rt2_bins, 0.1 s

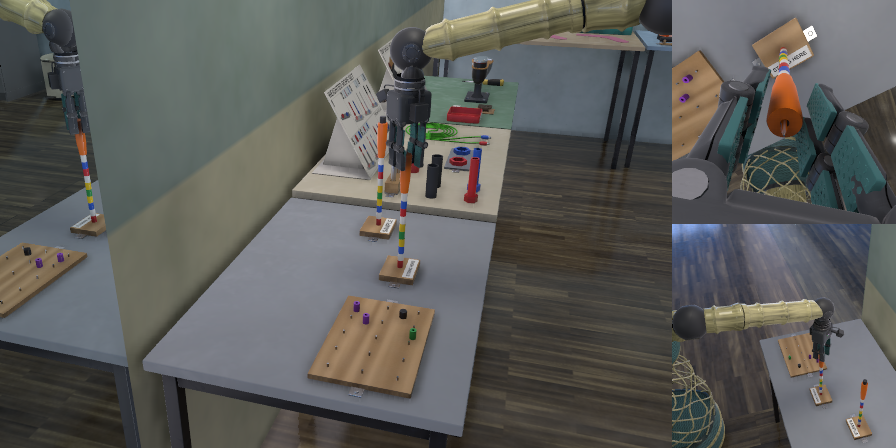R 902 -238 274, -1 0 -100, -50 -86 1, 33. Camera 319 962 744, 48 -76 -43, -84 -54 1

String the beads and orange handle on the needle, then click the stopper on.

0 128 128 133 128 128 128 179
